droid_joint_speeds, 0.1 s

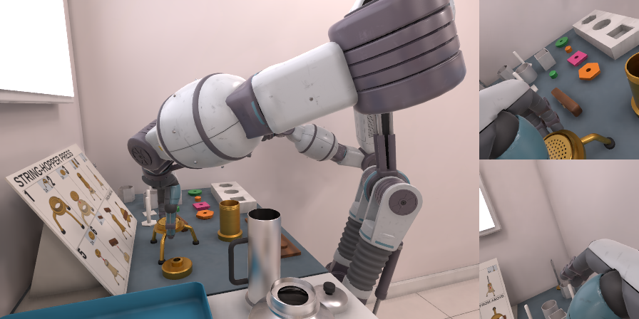R joints -12 18 -6 137 31 -40 42, 472 -79 1029, 38 76 -52, 92 -25 30, 119, tips 21 -14 152, 30 130 154, 6 130 155. L joints 50 70 -66 101 99 -46 -48, 558 351 892, -1 0 -100, -44 90 0, 67, tips 21 -13 153, 30 -100 155, 5 -100 154. Torso joints 569. Base. Camera 261 1010 1192, 16 -97 -19, -99 -17 -1

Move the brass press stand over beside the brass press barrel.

[0.00, 0.00, 0.00, 0.00, 0.00, 0.00, 0.00, 0.00, 0.000, 0.000, 0.000, 0.000, 0.000, 0.000, 0.000, 0.000, 0.000, 0.01, 0.01, 0.01, 0.01, 0.00, -0.01, 0.01, 0.55, -0.020, 0.150, 0.010, 0.000, -0.090, 0.010, -0.010, -0.040, 0.010, 0.000, 0.000, 0.000, 0.00]
